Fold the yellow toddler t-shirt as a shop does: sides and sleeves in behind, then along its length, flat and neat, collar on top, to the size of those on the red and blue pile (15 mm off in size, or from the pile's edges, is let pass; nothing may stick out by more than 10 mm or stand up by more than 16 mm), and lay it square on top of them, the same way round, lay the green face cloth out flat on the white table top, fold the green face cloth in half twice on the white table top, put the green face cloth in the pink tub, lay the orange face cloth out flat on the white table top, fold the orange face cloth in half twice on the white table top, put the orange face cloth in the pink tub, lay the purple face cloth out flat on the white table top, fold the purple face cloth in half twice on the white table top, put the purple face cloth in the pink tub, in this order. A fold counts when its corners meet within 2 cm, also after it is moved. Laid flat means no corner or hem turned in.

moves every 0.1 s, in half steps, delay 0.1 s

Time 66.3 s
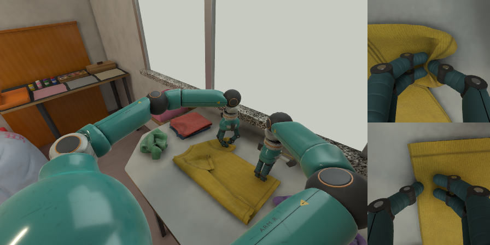C534 R567645369498600499426498433012t500485645i512514646m488513646e559572296 L540646418498600500599502517000t500507641i512491644m488492644e468582410

R496502497t500517492i500489495m500487495 L496502501i500512495m500513495
R496502497t500523488i500484493m500482492 L494500499t500486493
R497502495t500517491m500485494 Li500512495
R497500495 L496502499t500485493
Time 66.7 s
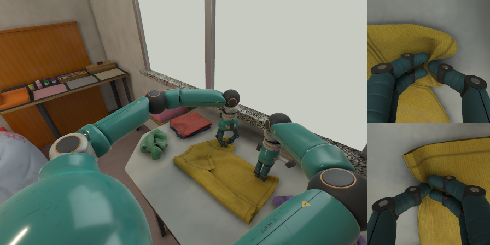C534 R566646368498600499426498433000t500495641i512507643m488507644e559572295 L539646418498600500599502517000t500507641i512492644m488492644e467582411

Rt500515492m500486494 Li500513494m500513494
hold
Ri500488495 Lt500485492
Lt500484492m500514494
hold
Rm500486493
Rt500516491 L500500500i500514494
R500496500500500498500 L498494500t500484491
R500490500 L498488498500498498500
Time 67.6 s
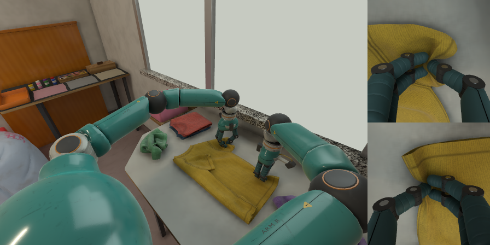C534 R566646368498600499426498433000t500495642i512506644m488506645e559572295 L539646418498600500599502517000t500506642i512492644m488492645e466582411

R498486500503500496500 L498482498503496496500m500515493
R498486500 L496480497503496496500
R498484500503500496500 L495478495503496496500
R498484500503500496500 L495478495501494496500
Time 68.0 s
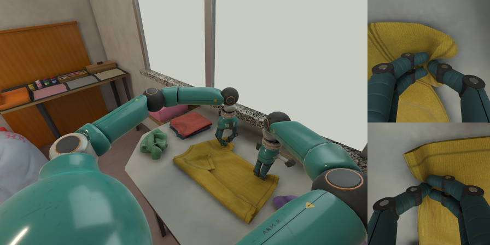C534 R565643368500600501426501433000t500495642i512506644m488506645e559570294 L538642417500600501598500519000t500506642i512492645m488492645e464580413

R498486498505500497500 L495476495501494496500e484478507
R496488497505500495500e501484486 L493476493503492495500
R495486497505500493500e498476489 L492474490503490495500
R495484497505502493500 L489472492503488495500
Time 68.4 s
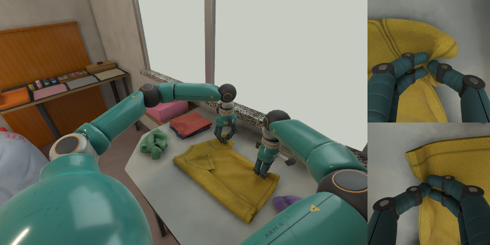C534 R565640367503600504426505433000t500495642i512506644m488506645e560567291 L537637416503600503597496524000t500506642i512492645m488492645e461575414

R495490495505502493500 L488474489503486495500
R493490495505502493500 L486472487503486495500
R493488493506502491500 L483472484501484494500
R491488492508502491500 L483476484501484494500
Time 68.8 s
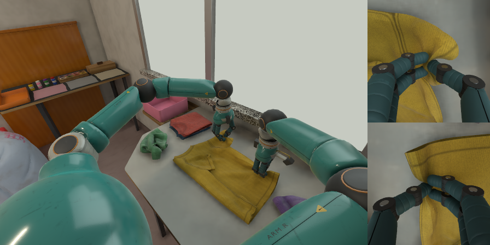C534 R564637366509599508426512434000t500495642i512506644m488506645e560563288 L535631414507600506594491533000t500506642i512492645m488492645e456571416

R491492492508500491500 L483480484503486495500
R493494493506500491500 L481484484503484495500
R491494494508502491500 L479486484503484495500i500514494
R489496492508502491500 L479486484502484492500
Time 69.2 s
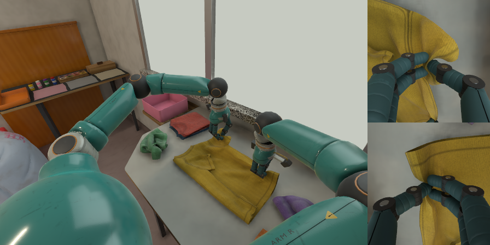C534 R562635365516598514426521436000t500495642i512506644m488506645e560560284 L531627410511599509589486544000t500506642i512492645m488493645e451567418

R490498490508500491500 L477488481502486492500
R489498492506500491500 L478490479502486492500t500483491
R489496492506502491500 L478492479502484492500
R489496492508502491500 L476494479502484492500
